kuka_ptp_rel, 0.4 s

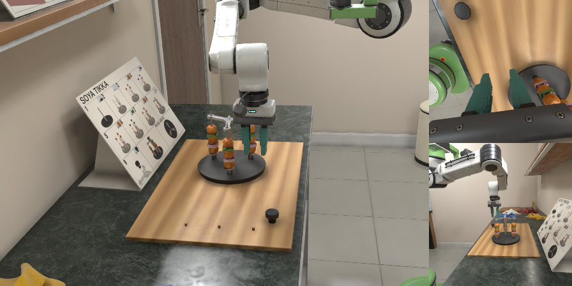R joints 20 100 -108 117 -89 69 8, 633 212 965, 0 0 -100, 100 -5 0, 31. Torso joints 451. Base. Camera 475 1347 1494, 20 -89 -41, -98 -20 -6

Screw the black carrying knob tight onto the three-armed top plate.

PTP_REL {A1 -13.81, A2 -4.88, A3 -2.25, A4 -6.58, A5 -3.16, A6 -0.21, A7 -15.94}
GRIP(45.5)
